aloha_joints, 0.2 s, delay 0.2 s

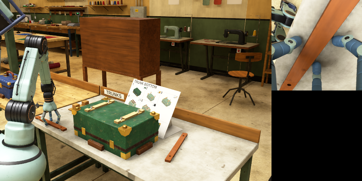R joints -39 17 129 -16 26 52, 259 231 15, 0 0 -100, 100 3 0, 60, tips 0 -38 146, 33 19 147, -33 19 147. Torso joints 160. Base. Camera -615 -1316 774, 71 63 -31, 66 -75 -1
[-0.677, 0.303, 2.258, -0.287, 0.447, 0.899, 0.42, 0.000, -0.038, 0.146, 0.033, 0.019, 0.147, -0.033, 0.019, 0.147, 0.160, 0.000, 0.000, 0.000]

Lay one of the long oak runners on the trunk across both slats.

[-0.676, 0.304, 2.256, -0.283, 0.448, 0.896, 0.33, 0.000, -0.030, 0.146, 0.027, 0.016, 0.146, -0.026, 0.015, 0.147, 0.160, 0.000, 0.000, 0.000]
